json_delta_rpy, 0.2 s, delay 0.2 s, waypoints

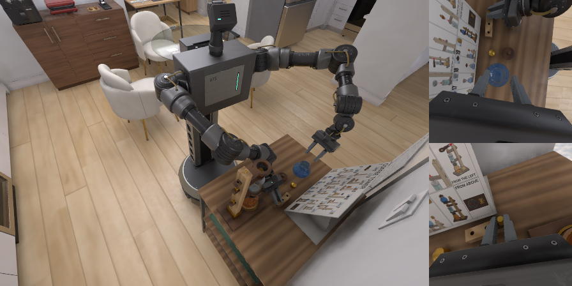R 633 24 38, 82 -3 -57, -4 -100 -1, 14. L 566 261 182, -1 -42 -91, -100 3 0, 45. Base. Camera 795 -466 953, -54 34 -77, 52 86 2

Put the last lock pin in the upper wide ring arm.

{"right": {"position": {"x": -0.7, "y": 0.7, "z": 11.8}, "rotation": {"roll": -0.4, "pitch": 0.3, "yaw": 0.1}, "grip": 0.07}, "left": {"position": {"x": 0.0, "y": -0.4, "z": 0.3}, "rotation": {"roll": 0.0, "pitch": 0.3, "yaw": -0.1}}}
